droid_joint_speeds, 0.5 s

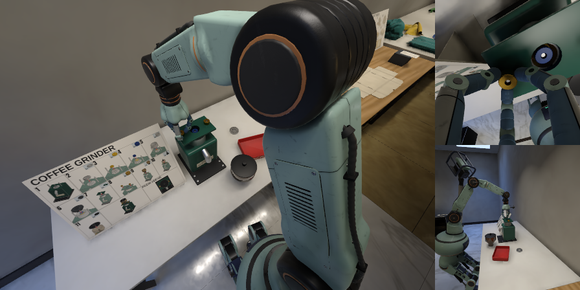R joints -20 18 90 -4 63 156, 467 162 996, 0 -1 -100, -71 -71 0, 22, tips 0 -19 147, 16 10 147, -17 9 147. Torso joints 213. Base. Head -22 53. Camera 44 182 1453, 55 -22 -80, -37 -93 0

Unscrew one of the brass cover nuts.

[0.00, 0.00, 0.00, 0.01, 0.01, -2.23, 0.97, 0.000, 0.027, -0.015, -0.037, -0.021, -0.025, 0.037, -0.021, -0.023, 0.000, 0.000, 0.000, 0.000, 0.00, 0.00]
